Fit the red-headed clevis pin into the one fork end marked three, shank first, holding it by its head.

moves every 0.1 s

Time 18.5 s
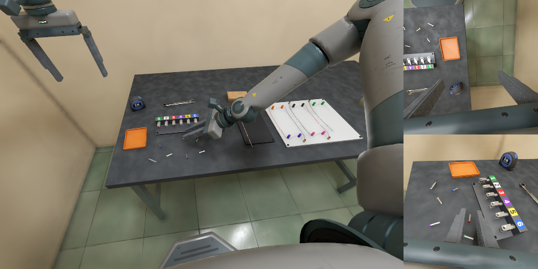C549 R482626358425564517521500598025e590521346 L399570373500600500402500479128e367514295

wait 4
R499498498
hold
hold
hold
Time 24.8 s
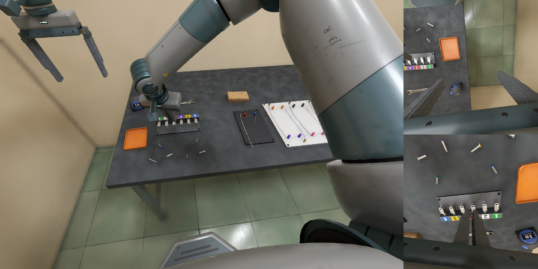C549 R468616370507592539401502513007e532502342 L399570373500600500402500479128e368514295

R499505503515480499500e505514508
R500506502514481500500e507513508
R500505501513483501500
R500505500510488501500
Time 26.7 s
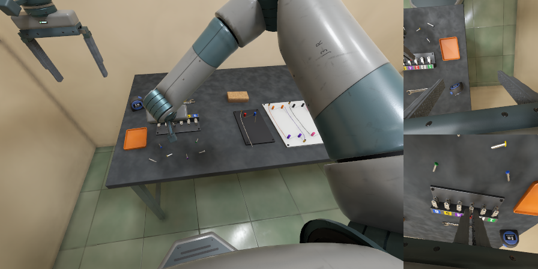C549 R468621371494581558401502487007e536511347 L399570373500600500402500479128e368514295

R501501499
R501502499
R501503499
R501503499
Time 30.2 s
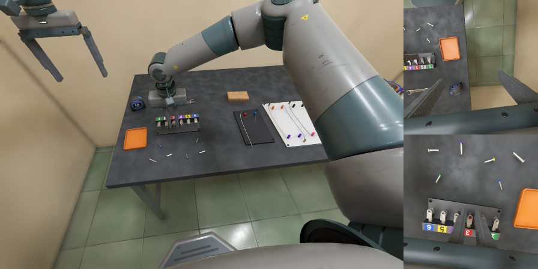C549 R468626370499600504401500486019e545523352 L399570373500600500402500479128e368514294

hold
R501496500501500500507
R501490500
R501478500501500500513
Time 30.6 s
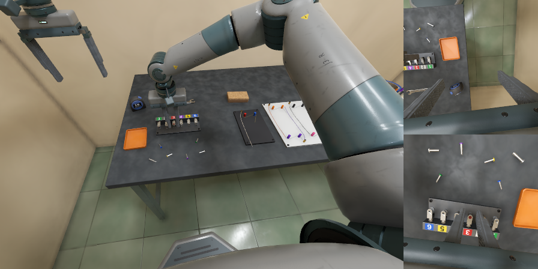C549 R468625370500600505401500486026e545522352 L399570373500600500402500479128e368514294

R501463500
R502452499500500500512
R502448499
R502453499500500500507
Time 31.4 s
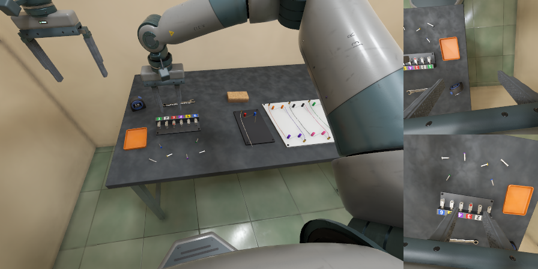C549 R468603370500600505401500486058e548511348 L399570373500600500402500479128e368514295

hold
hold
hold
hold
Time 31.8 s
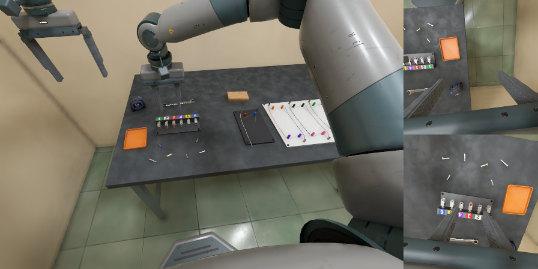C549 R468602370500600505401500486058e548510348 L399570373500600500402500479128e368514294

hold
hold
hold
hold
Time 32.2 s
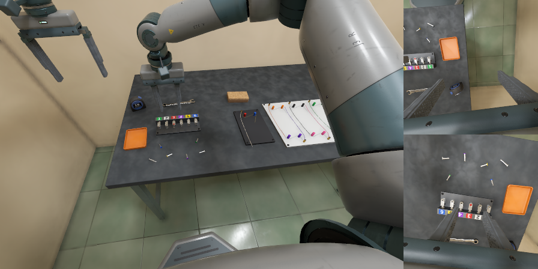C549 R468602370500600505401500486058e548510348 L399570373500600500402500479128e368514294

hold
hold
hold
hold
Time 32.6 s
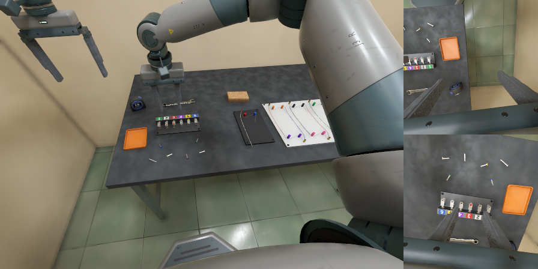C549 R468602370500600505401500486058e548510348 L399570373500600500402500479128e368514294

done
